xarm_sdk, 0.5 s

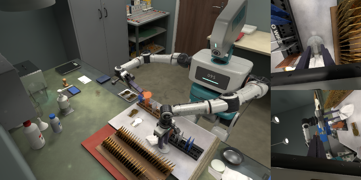R 465 -288 246, 19 98 -8, -42 0 -91, 1. L 557 -39 37, 0 0 -100, 100 -5 0, 36. Base. Camera 1140 313 942, -57 -55 -60, -68 73 -3
right.set_servo_cartesian([464.6, -287.5, 246.4, -95.3, 24.2, -13.0])
right.set_gripper_position(5)
left.set_servo_cartesian([556.7, -39.3, 36.7, -180.0, -0.1, 86.9])
left.set_gripper_position(236)
base.move(0.0, 0.0, 0.0)

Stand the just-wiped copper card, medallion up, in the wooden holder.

right.set_servo_cartesian([464.4, -287.3, 246.7, -95.3, 24.2, -13.0])
right.set_gripper_position(0)
left.set_servo_cartesian([552.7, -32.8, 133.6, -183.2, 3.7, 84.4])
base.move(-0.1, 0.0, 0.0)
